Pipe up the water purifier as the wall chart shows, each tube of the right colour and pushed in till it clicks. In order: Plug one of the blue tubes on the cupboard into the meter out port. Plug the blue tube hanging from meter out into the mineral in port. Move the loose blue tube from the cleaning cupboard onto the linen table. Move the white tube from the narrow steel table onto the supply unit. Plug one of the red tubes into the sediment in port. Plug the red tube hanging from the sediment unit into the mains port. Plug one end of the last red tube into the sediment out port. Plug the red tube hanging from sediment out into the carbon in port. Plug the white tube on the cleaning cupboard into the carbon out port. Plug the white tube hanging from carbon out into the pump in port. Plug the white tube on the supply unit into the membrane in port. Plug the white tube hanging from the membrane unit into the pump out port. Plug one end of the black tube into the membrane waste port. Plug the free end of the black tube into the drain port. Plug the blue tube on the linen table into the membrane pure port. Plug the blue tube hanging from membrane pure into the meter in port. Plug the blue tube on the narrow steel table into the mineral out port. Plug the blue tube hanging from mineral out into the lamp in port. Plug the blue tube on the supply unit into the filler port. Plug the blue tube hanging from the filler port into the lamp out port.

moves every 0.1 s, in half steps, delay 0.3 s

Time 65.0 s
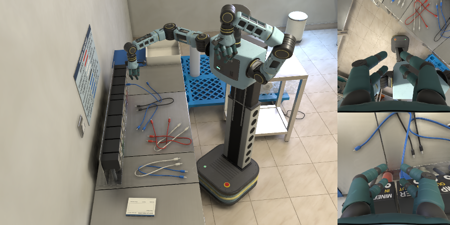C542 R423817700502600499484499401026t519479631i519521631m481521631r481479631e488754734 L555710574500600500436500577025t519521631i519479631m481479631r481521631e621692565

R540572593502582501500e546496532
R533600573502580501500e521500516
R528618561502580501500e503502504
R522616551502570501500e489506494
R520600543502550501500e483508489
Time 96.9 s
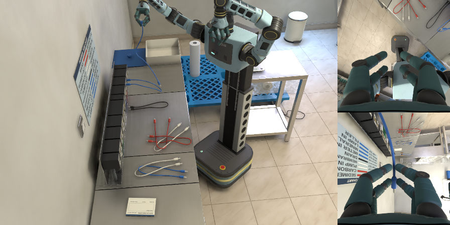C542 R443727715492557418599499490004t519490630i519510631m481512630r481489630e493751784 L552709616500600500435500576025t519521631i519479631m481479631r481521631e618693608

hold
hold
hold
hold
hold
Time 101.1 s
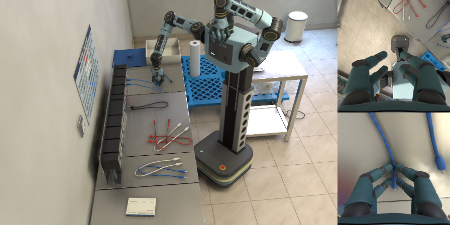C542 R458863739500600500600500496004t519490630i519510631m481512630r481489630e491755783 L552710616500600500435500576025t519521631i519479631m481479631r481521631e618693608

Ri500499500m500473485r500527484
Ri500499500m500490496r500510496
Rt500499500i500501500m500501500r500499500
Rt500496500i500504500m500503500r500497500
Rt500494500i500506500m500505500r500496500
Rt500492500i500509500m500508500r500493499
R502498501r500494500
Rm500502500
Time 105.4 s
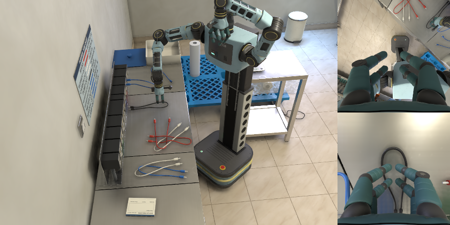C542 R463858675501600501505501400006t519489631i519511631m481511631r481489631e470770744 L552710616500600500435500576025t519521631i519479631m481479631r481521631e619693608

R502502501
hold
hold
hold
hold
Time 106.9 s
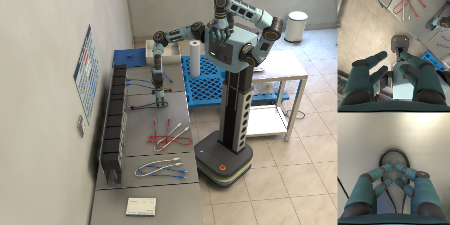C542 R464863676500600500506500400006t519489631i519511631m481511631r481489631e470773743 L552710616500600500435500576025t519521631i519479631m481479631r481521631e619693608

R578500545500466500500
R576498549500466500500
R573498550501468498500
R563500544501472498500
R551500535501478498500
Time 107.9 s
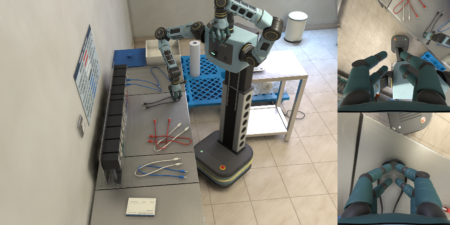C542 R491863691500600500546500411006t519489631i519511631m481511631r481489631e473771755 L552710616500600500435500576025t519521631i519479631m481479631r481521631e618693608

R492420489
R496444491
R498472495
hold
hold
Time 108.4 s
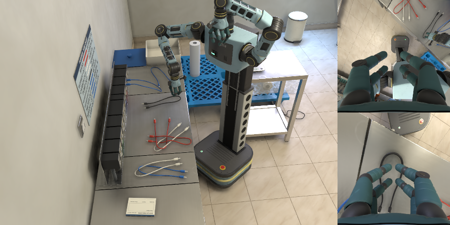C542 R490851689500600499547500412006t519489631i519511631m481511631r481489631e473766758 L552710616500600500435500576025t519521631i519479631m481479631r481521631e618693608

hold
hold
B502502500
B505506500
B508511500
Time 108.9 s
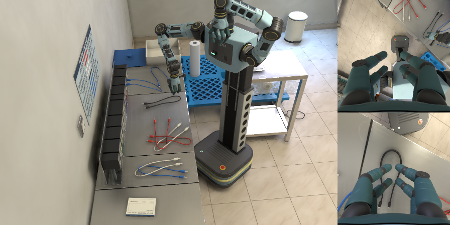C542 R490848688500600500547500412006t519489631i519511631m481511631r481489631e473766758 L552710616500600500435500576025t519521631i519479631m481479631r481521631e618693608

B512516500
B516520500
B519524501
B521528501
B524532500
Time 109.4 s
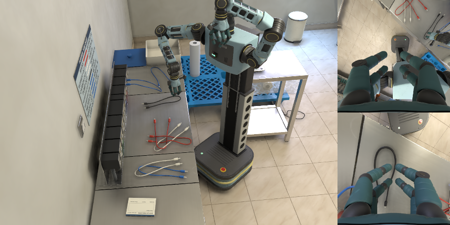C542 R490848682500600500547500412006t519489631i519511631m481511631r481489631e473766752 L553709609500600500435500576025t519521631i519479631m481479631r481521631e619693602

B528535500
B530539501
B533542501
B535545500
B537548500
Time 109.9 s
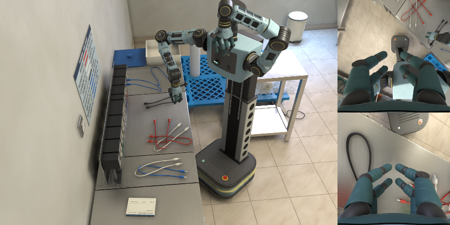C542 R492848660500600500547500412006t519489631i519511631m481511631r481489631e474766731 L554709587500600500435500576025t519521631i519479631m481479631r481521631e620693582

B539550501
B541552501
B542554501
B543556500
B544556500
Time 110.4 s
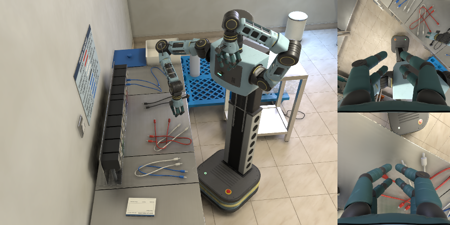C542 R493848626500600500547500412006t519489631i519511631m481511631r481489631e476766699 L556710554500600500434500575025t519521631i519479631m481479631r481521631e622693550

B544557501
B544558501
B544558501
B544557501
B544556501
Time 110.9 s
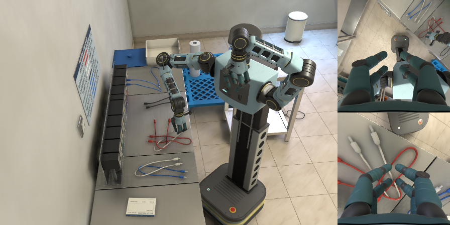C542 R496848586500600500547500412006t519489631i519511631m481511631r481489631e478766660 L559710514500600500434500575025t519521631i519479631m481479631r481521631e624693511

B543555500
B542554500
B541552501
B539550501
B537548500
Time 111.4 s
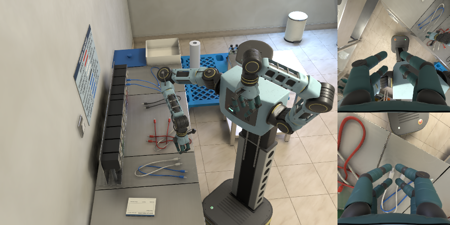C542 R498848547500600500547500412006t519489631i519511631m481511631r481489631e481766620 L561710474500600500434500575025t519521631i519479631m481479631r481521631e627693471

B535545500
B533542501
B530539501
B527535500
B524531500
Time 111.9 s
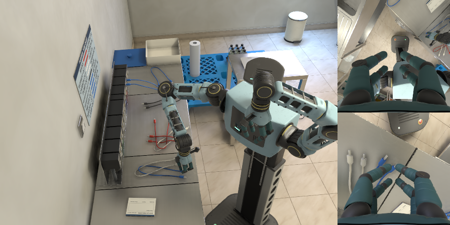C542 R501848513500600500548500412006t519489631i519511631m481511631r481489631e483766585 L564710440500600500434500575025t519521631i519479631m481479631r481521631e630693437

B522528501
B519524501
B515519500
B511515500
B508511500
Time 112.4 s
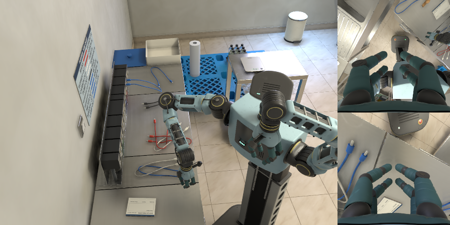C542 R502848490500600500548500412006t519489631i519511631m481511631r481489631e484765561 L566710418500600500434500575025t519521631i519479631m481479631r481521631e631693413

B505506500
hold
hold
hold
hold
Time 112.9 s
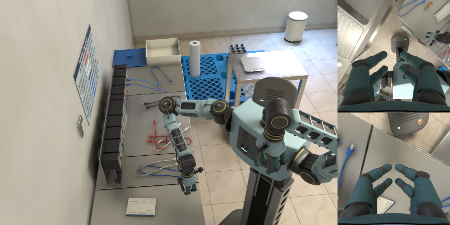C542 R503848482500600500548500412006t519489631i519511631m481511631r481489631e485765551 L566710410500600500434500575025t519521631i519479631m481479631r481521631e632693404

hold
hold
hold
hold
hold
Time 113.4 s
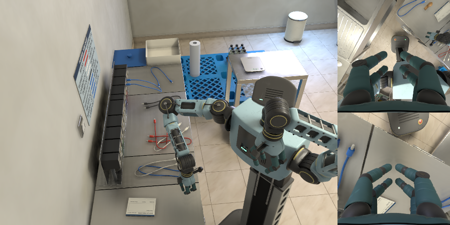C542 R502848482500600500548500412006t519489631i519511631m481511631r481489631e485766551 L566710410500600500434500575025t519521631i519479631m481479631r481521631e632693404

R499500511500518500500t500492500i500509500m500509500r500491500
R496500520500538500500t500490500i500510500m500510500r500490500
R491500529500560500500
R489500537500574500500
R487500541500584500500
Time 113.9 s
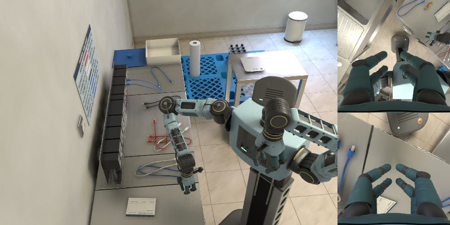C542 R502848483500600500542500409013t519485631i519514631m481514631r481486631e485765552 L566710410500600500434500575025t519521631i519479631m481479631r481521631e632693404

R487500543500586500500
R487500543500586500500
R487502543500586500500
R486502542500586500500
R486502542500586500500
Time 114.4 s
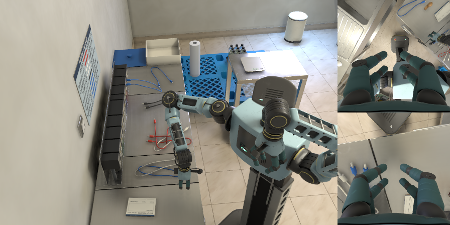C542 R499848492500600500484500401025t519479631i519521631m481521631r481479631e489763560 L566710411500600500434500575025t519521631i519479631m481479631r481521631e632693404

R487500543500586500500
R488500542502586501500
R488500542502586501500
R488500542500586500500
R487500543500586500500
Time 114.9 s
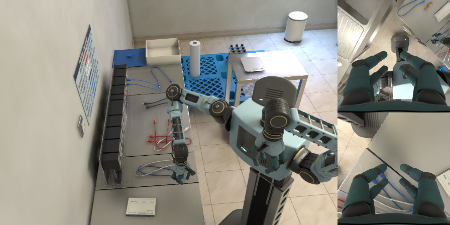C542 R496849501500600499426500433025t519479631i519521631m481521631r481479631e495759569 L566710410500600500434500575025t519521631i519479631m481479631r481521631e632693404

R486500542500586500500
R487502543500586500500
R487502543500586500500e527486526
R487500543500586500500e528490524
R486500542502586501500
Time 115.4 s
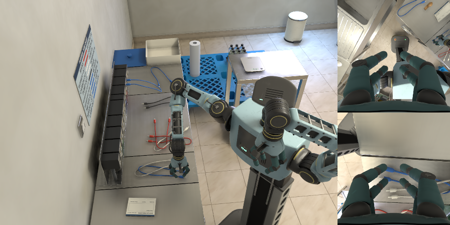C542 R493849511500600499400500495025t519479631i519521631m481521631r481479631e500754575 L566710411500600500434500575025t519521631i519479631m481479631r481521631e632693404

R487500543500586500500
R488502542500586500500
R488500542500586500500
R487500543502586501500
R487500543502586501500
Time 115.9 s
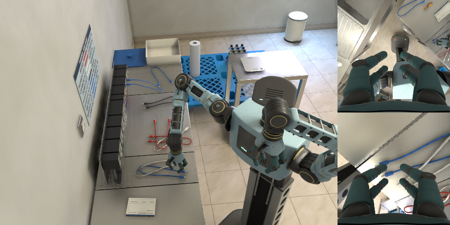C542 R489849521500600499419500559025t519479631i519521631m481521631r481479631e507751580 L566710411500600500434500575025t519521631i519479631m481479631r481521631e632693404

R487500543500584500500e528494515
R487500543500568500500e528494515
R487500541500548500500e526496515
R492500530500526500500e515496506
hold
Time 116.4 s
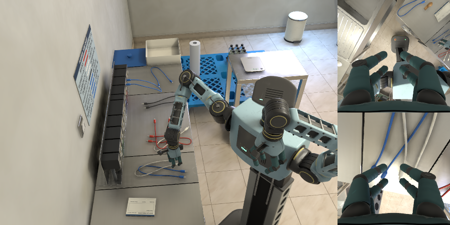C542 R486850530500600500473500596025t519479631i519521631m481521631r481479631e513748584 L566710410500600500434500575025t519521631i519479631m481479631r481521631e632693404

hold
hold
hold
hold
R498498487502474501500
R493496476502452501500
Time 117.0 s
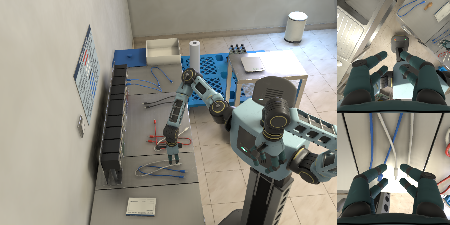C542 R485850535500600499489501599025t519479631i519521631m481521631r481479631e516747586 L566710411500600500434500575025t519521631i519479631m481479631r481521631e632693404

R494496478502456501500
R498498487
hold
hold
hold
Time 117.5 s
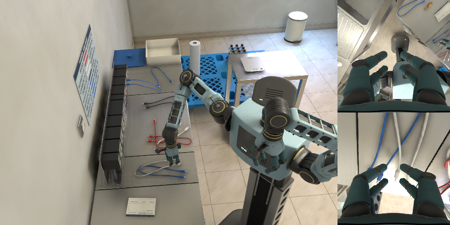C542 R483850532500600501467499594025t519479631i519521631m481521631r481479631e513748584 L566710411500600500434500575025t519521631i519479631m481479631r481521631e632693404

hold
hold
R502512513498516499500t500502499i500497499m500497499r500503499
R503528527498532499500t500506498i500491497m500490497r500509497
R505540532500536500500t500502499i500497499m500496499r500503499
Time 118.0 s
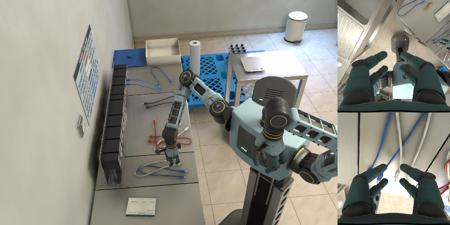C542 R483850532500600501466499594025t519479631i519521631m481521631r481479631e513748584 L566710411500600500434500575025t519521631i519479631m481479631r481521631e632693404

R505544528500530500500t500506499i500491498m500491498r500509498
R505548516500518500500t500500501i500500501m500500501r500500501
R502548508t500504499i500493498m500493498r500507498
R504532502t500498501i500505502m500505502r500495502
R503514499
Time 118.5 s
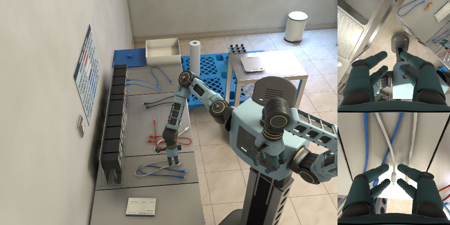C542 R484857537501600500486500599013t519484630i519514629m481513629r481486629e512748584 L566710411500600500434500575025t519521631i519479631m481479631r481521631e632693404

R503502499499500502500
Ri500503501
hold
hold
R499498502
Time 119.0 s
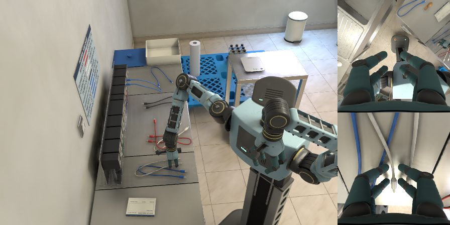C542 R484863537500600500488500599018t519483631i519517631m481517631r481483631e509751582 L566710410500600500434500575025t519521631i519479631m481479631r481521631e632693404

R495498504
R495498504
R498498504502500501500
hold
hold
hold
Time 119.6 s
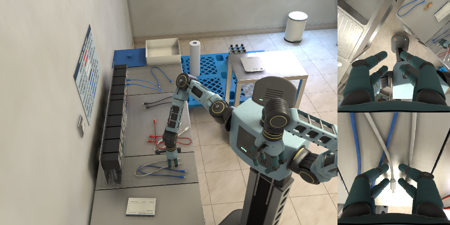C542 R483863538500600499488501599018t519483631i519517631m481517631r481482631e509750582 L566710410500600500434500575025t519521631i519479631m481479631r481521631e632693404

R503500499t500503500i500497500m500496500r500503500
Rt500504500i500496500m500495500r500505500
Ri500495500m500495500
Rt500504500i500495500m500495500r500505500
Rt500504500i500495500m500495500r500505500
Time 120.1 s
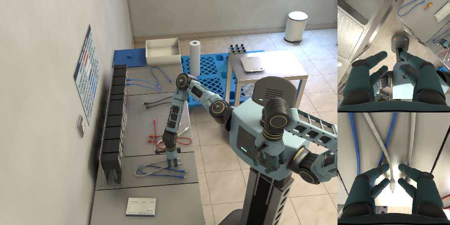C542 R483863538500600500488500599016t519484631i519517631m481516631r481483631e509751582 L566710411500600500434500575025t519521631i519479631m481479631r481521631e632693404

Rt500504500i500495500m500499500r500500499
Rt500504500i500495500r500499499
Rt500504500i500495500m500500499
Rt500505500i500495500
Rt500505500i500495500
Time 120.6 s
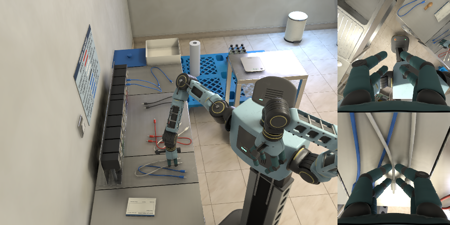C542 R483863538500600500488500599004t519490631i519510631m481513632r481487631e509751582 L566710410500600500434500575025t519521631i519479631m481479631r481521631e632693404

Rt500506500i500494500r500499501
Ri500492499
Rt500506497i500491496m500494498r500505499
Rt500511495i500485493m500487496r500512496
Ri500486493m500489496r500511496
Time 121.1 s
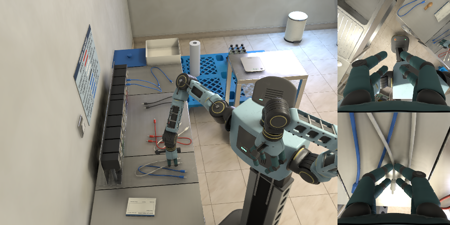C542 R483863538500600500488500599000t519492633i519508633m481513631r481485631e509751582 L566710411500600500434500575025t519521631i519479631m481479631r481521631e632693404

hold
Rm500490496
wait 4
Rt500514493i500481490m500486494r500514494
Rt500517492i500477488m500482492r500518492
Ri500477487m500482491
hold
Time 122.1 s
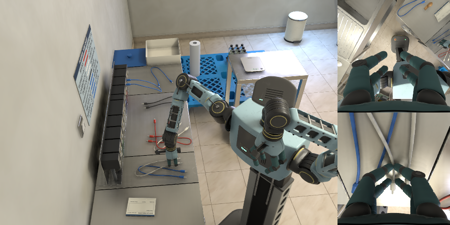C542 R483863538500600500488500599000t519492633i519507633m481510631r481487631e509751582 L566710411500600500434500575025t519521631i519479631m481479631r481521631e632693404

Rt500514493i500481490m500487494r500512494
Rt500510495i500487494m500495498r500504498
Rt500510496r500503499
Rt500499499i500503499
R502502501m500496499
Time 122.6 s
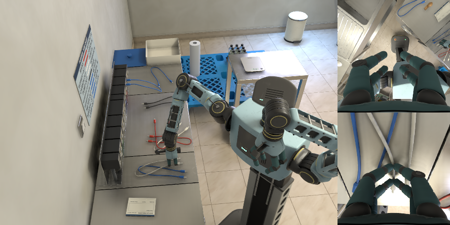C542 R483862538500600500488500599000t519492633i519507633m481506629r481492629e509750582 L566710410500600500434500575025t519521631i519479631m481479631r481521631e632693404

hold
Rt500499499i500501499
hold
hold
hold
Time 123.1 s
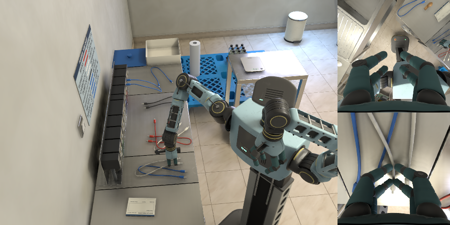C542 R482862538500600500488500599002t518491632i519509632m481506629r481492629e509751582 L566710410500600500434500575025t519521631i519479631m481479631r481521631e632693404

hold
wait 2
Rt500490500i500511500m500516502r500487502
Rm500519502r500485502
Rm500521502r500483502
Rm500508501r500493501
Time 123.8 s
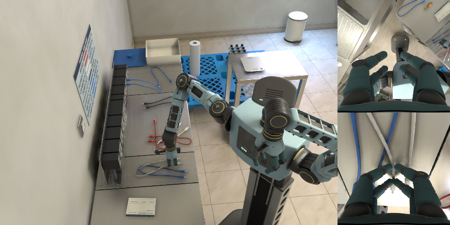C542 R482862538500600500488500599003t518490631i519509631m481506629r481492629e509751582 L566710410500600500434500575025t519521631i519479631m481479631r481521631e632693404

Rm500499500r500500501
Rr500503500
hold
hold
R507506499
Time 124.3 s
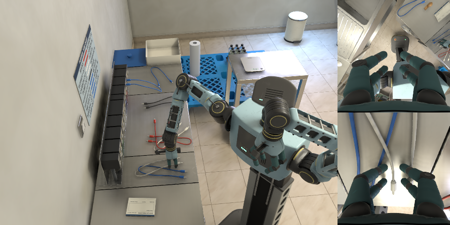C542 R482863538500600500488500599023t518480631i519520631m481523631r481477631e509751582 L566710411500600500434500575025t519521631i519479631m481479631r481521631e632693404

R510512499
R509510500
hold
R506508501498500499500
hold
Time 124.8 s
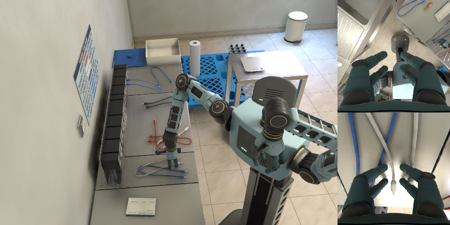C542 R483863538500600500488500599023t518480631i519520631m481520631r481480631e508751581 L566710411500600500434500575025t519521631i519479631m481479631r481521631e632693404

hold
Rt500504500i500496500m500496500r500504500
hold
Rt500504500r500504500
Rt500504500i500496500m500496500r500504500
